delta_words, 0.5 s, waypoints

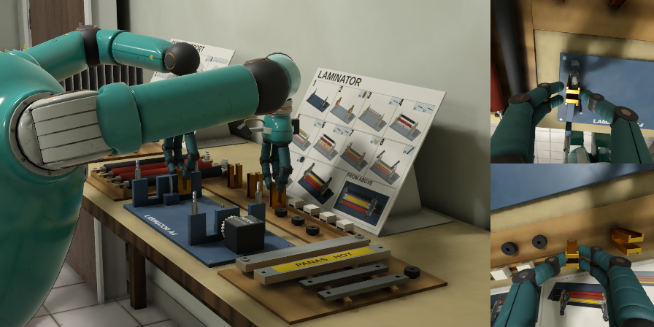R 67 449 1634, 1 100 0, -34 0 94, 14, tips 0 -15 145, 12 16 147, -12 15 146. L -134 433 1683, -2 100 1, 53 2 -85, 24, tips 0 21 145, 12 -20 146, -12 -21 146. Base. Camera 1308, 0 24 97, 100 0 0

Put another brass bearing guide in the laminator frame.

R up 15 close 14t500513495i500489496m500490496 L up 14 open 4t500502500i500498500m500499500 B500500500
